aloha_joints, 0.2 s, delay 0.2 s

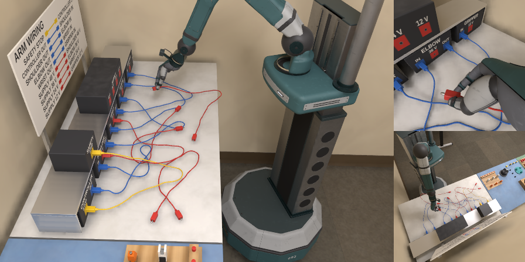R joints 33 43 115 -10 69, 542 -267 912, 51 34 -79, 6 -93 -36, 2, tips 16 35 124, 16 60 125, 7 45 62. Torso joints 717. Base. Camera 766 1040 1814, -22 -72 -66, -96 29 1
[0.573, 0.743, 2.013, -0.170, 1.211, 0.02, 0.016, 0.035, 0.124, 0.016, 0.060, 0.125, 0.007, 0.045, 0.062, 0.717, 0.000, 0.000, 0.000]

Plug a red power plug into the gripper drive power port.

[0.579, 0.744, 2.013, -0.175, 1.213, 0.00, 0.017, 0.048, 0.120, 0.018, 0.046, 0.120, 0.007, 0.045, 0.061, 0.717, 0.000, 0.000, 0.000]
